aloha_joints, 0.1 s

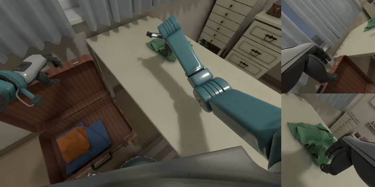R joints 57 9 -24 74 -11 -93 57, 667 -262 851, 5 -5 -100, 72 -69 7, 28, tips 16 27 123, 21 69 125, 5 71 125. L joints 18 39 -4 136 28 -67 23, 517 248 943, 46 -10 -88, -86 19 -47, 44, tips 15 -17 124, 21 -76 126, 4 -76 125. Torso joints 240. Base. Head -10 58. Camera 164 -12 1279, 52 -9 -85, -17 -99 0
[0.321, 0.687, -0.076, 2.373, 0.482, -1.172, 0.394, 0.46, 0.015, -0.017, 0.124, 0.021, -0.076, 0.126, 0.004, -0.076, 0.125, 0.994, 0.165, -0.422, 1.293, -0.194, -1.628, 0.990, 0.29, 0.016, 0.027, 0.123, 0.021, 0.069, 0.125, 0.005, 0.071, 0.125, 0.240, 0.000, 0.000, 0.000, -0.173, 1.012]

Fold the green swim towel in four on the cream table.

[0.320, 0.687, -0.076, 2.373, 0.481, -1.172, 0.394, 0.45, 0.015, -0.017, 0.124, 0.022, -0.076, 0.125, 0.004, -0.077, 0.125, 0.985, 0.160, -0.424, 1.270, -0.204, -1.604, 1.008, 0.36, 0.015, 0.022, 0.124, 0.021, 0.072, 0.125, 0.004, 0.072, 0.125, 0.240, 0.000, 0.000, 0.000, -0.173, 1.011]
